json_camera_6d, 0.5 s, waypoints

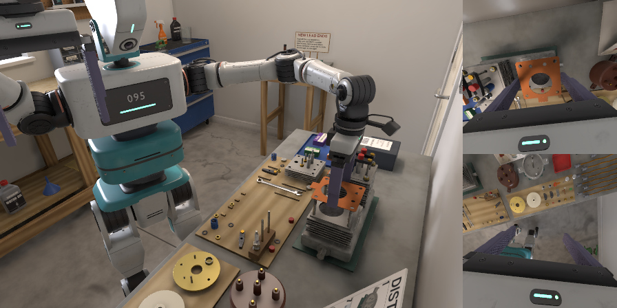R -280 -48 490, 5 86 50, -83 31 -46, 128. L 275 89 764, 4 86 50, -54 44 -72, 110. Base. Camera 652, -5 -86 -50
{"right": {"position": [-0.280, -0.048, 0.490], "rotation": [0.549, 0.396, -0.736, -0.834, 0.310, -0.456], "gripper": 0.128}, "left": {"position": [0.275, 0.089, 0.764], "rotation": [0.842, 0.236, -0.484, -0.537, 0.443, -0.718], "gripper": 0.110}, "base": [0.000, 0.000, 0.000]}

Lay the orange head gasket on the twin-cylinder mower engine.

{"right": {"position": [-0.280, -0.048, 0.490], "rotation": [0.549, 0.396, -0.736, -0.834, 0.310, -0.456], "gripper": 0.128}, "left": {"position": [0.274, 0.092, 0.767], "rotation": [0.838, 0.237, -0.491, -0.543, 0.441, -0.715], "gripper": 0.108}, "base": [0.000, 0.000, 0.000]}
